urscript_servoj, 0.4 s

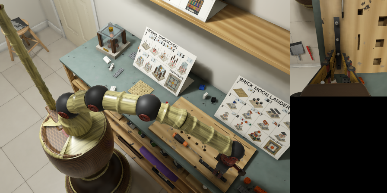R joints 56 53 18 47 0 62 -154, 480 -655 57, 0 0 -100, 99 15 0, 19. Torso joints 216. Base. Camera -65 -753 1298, 35 47 -81, 79 -61 -1
servoj([0.9702, 0.9222, 0.3196, 0.8137, -0.0001, 1.0810, -2.6909])
rq_move(218)
set_torso([0.216])
set_base([0.000, 0.000, 0.0000])

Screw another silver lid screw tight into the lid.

servoj([0.9702, 0.9225, 0.3208, 0.8142, 0.0005, 1.0772, -2.6907])
rq_move(255)
